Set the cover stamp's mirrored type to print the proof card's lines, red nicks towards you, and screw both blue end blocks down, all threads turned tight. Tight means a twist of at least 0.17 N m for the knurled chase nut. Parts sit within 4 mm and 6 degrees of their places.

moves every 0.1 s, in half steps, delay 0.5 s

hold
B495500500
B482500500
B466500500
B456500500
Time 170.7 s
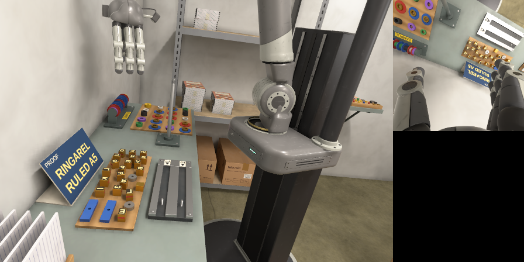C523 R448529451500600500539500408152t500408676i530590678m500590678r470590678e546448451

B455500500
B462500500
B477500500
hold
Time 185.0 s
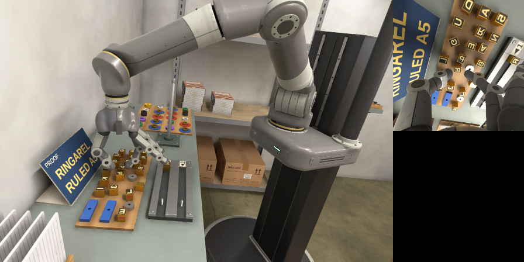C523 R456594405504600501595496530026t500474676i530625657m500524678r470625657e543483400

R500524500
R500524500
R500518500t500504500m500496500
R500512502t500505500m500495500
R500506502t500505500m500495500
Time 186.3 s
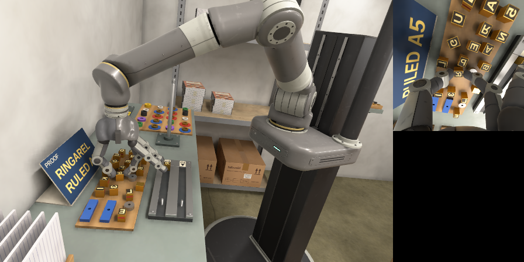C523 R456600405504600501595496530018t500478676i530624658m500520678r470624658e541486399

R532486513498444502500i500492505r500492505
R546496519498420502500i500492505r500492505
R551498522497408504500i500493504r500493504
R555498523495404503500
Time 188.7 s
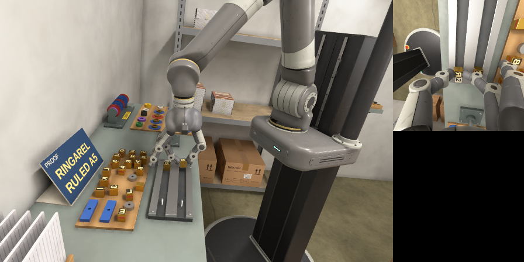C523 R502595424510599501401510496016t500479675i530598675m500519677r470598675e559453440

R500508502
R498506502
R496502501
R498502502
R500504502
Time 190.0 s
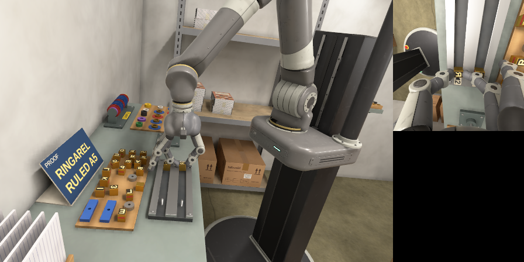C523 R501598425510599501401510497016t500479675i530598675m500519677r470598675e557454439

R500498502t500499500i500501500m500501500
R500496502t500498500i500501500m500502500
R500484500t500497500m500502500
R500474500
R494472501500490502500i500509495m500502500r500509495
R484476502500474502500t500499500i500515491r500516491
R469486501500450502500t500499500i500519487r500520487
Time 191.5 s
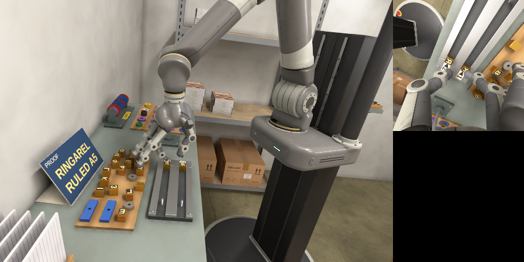C523 R492592426507600504417508445025t500475676i530621660m500523678r470618663e556454441

R444500506496410501500
R446500508496410499500
R446500506496410499500
R444500506496410499500e460524522
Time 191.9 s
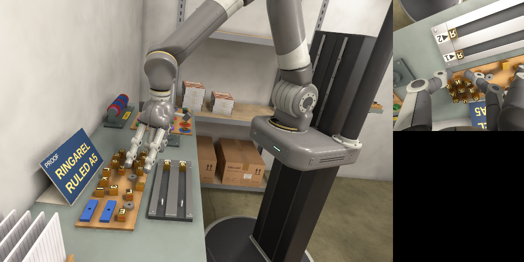C523 R479592428501600504478504403026t500474676i530624657m500523678r470623659e549457445

R444500506496408497500e458528520
R447500504498410498500
R448502506498414498500
R457504505498428498500e454538550
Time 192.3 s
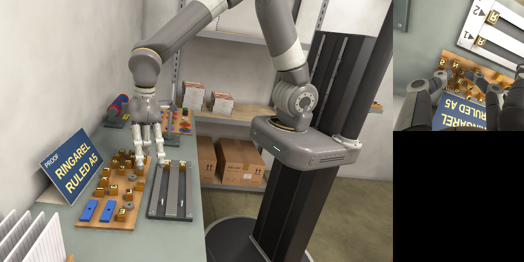C523 R466592429500600501547501412026t500474676i530624657m500523678r470622659e540461450

R471512502498452498500e456542572
R483514503500474500500e468536566
R492508501e484520540
R498502498e496508516
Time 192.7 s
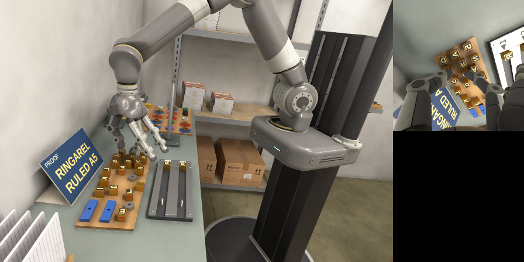C523 R454592430502600499593498463026t500474676i530624657m500523678r470622659e531467455

hold
hold
hold
hold
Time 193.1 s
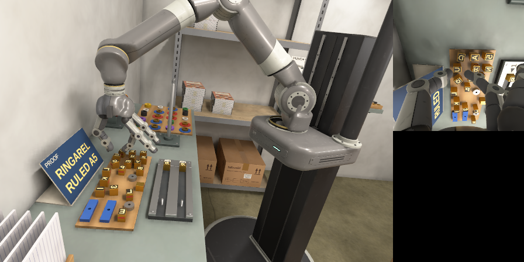C523 R447594431505600500600495503026t500474676i530624657m500523678r470622659e522476468

R500514500
R500524498
R500526498
R500518500t500504500m500496500r500503498
R500512500t500505500m500495500
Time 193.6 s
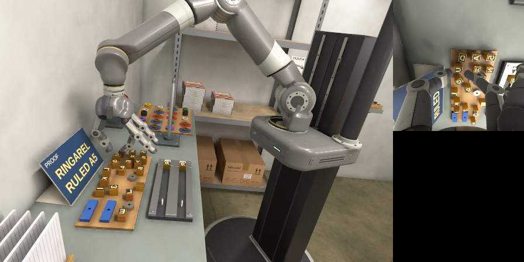C523 R447594431504600500600496503026t500474676i530624657m500523678r470622659e521477470

R500506500
Rt500501500m500498499r500501499
Rt500505498i500496504m500491496r500496503
R500498500t500509496i500493506m500484493r500493506
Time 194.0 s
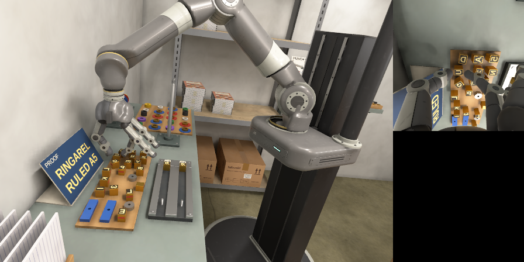C523 R447598431504600500600496503026t500474676i530624657m500523678r470622659e519479469

R500492500t500511495i500493506m500482493r500492506
R500474500t500511496i500492506r500492506
R502458498i500492506r500492506
R519458497500498502500i500492506r500492505
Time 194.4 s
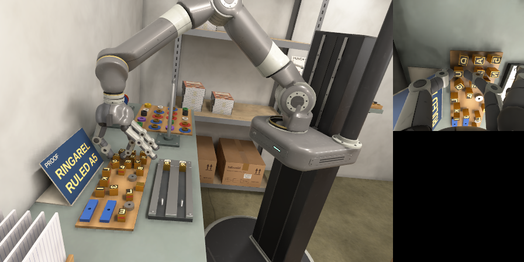C523 R447600431504600500600496503019t500478676i530624657m500520678r470624657e519479469

R539470494i500492505r500492505
R569484488499500504500i500492505r500492505
R592496482499500506500i500493504r500492505
R604498480499500506500i500493504r500492504
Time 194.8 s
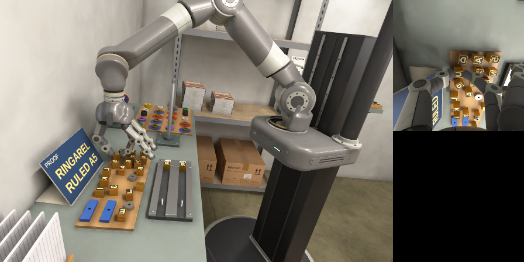C523 R447597431504600500600496503016t500479675i530617664m500519677r470616664e520478469

R608498480501500506500r500492504
R608500480501500506500
R608500480499500506500i500497501r500496502
R606498480499500506500
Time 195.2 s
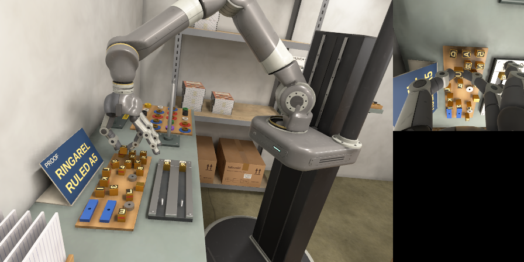C523 R455591429502600500600498504016t500479675i530606671m500519677r470606670e528470470

R600500481499500506500
R577506486499500504500i500497501
R550514492
R521520495
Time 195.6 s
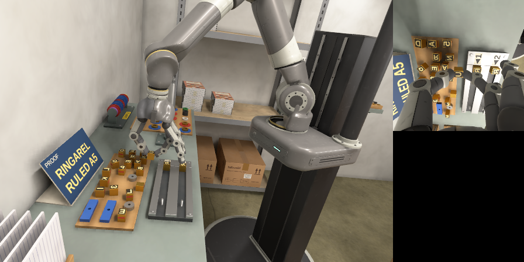C523 R479591425496600500600504504016t500479675i530600674m500519677r470597675e545458467

R504522499
R500516500
R500506500
hold
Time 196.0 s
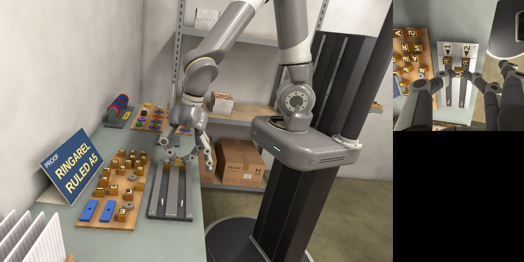C523 R500591421490599500599510503016t500479675i530597675m500519677r470595676e561450461

hold
R500506502500498500500
R500510502500496502500
R502506502
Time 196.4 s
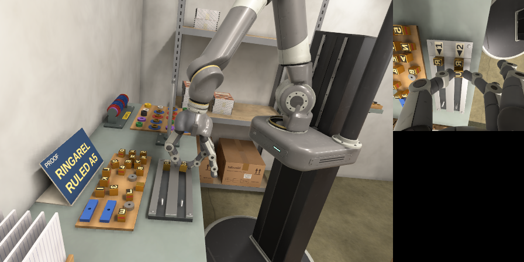C523 R503596420491600499599509503016t500479675i530595676m500519677r470595676e559451461

R506502503500500500500
R504502503
R500504502
R500504502
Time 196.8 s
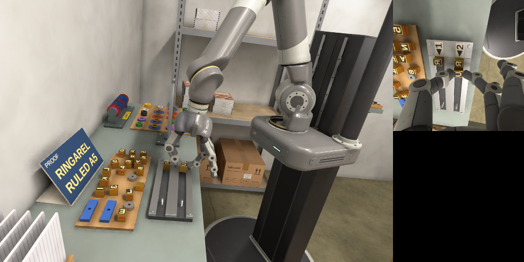C523 R503596420491600499599509504016t500479675i530595676m500519677r470595676e558451461

R500504502
R500502500
hold
hold
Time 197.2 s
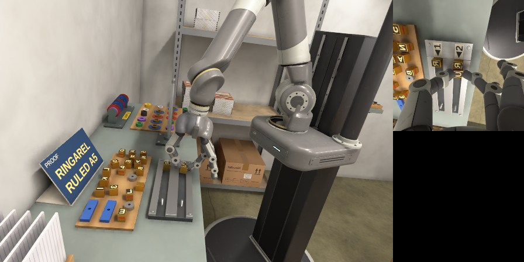C523 R504597421490599499599510505016t500479675i530595676m500518677r470595676e558452461

R500500500t500508497m500488496
R500500502t500503499m500496499
R500498502t500499500m500501500
R500494500t500498500m500502500
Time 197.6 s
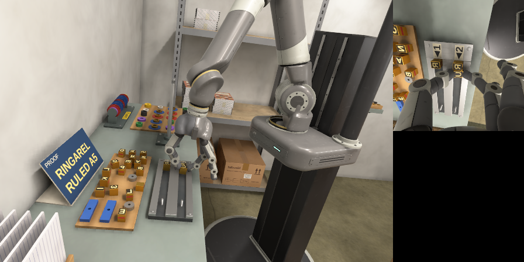C523 R503598421490600499599510505016t500479675i530595676m500518677r470595676e557452461

R500484500t500498500
R498474498500504500500
R482472483500520498500t500499500i500508496m500501500r500508496
R463476464501538496500t500498500i500519490m500502500r500517491
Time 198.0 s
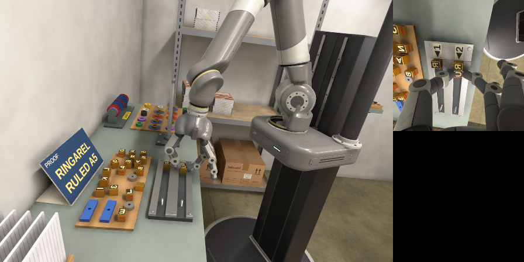C523 R503598421490600499599510505017t500479675i530595676m500519677r470595676e557452461

R442488443499560492500i500520488r500517490
R428496426497578491500i500515489m500502500r500516489
R421500421495584491500i500510492r500514490
R421500421495584493500i500512490
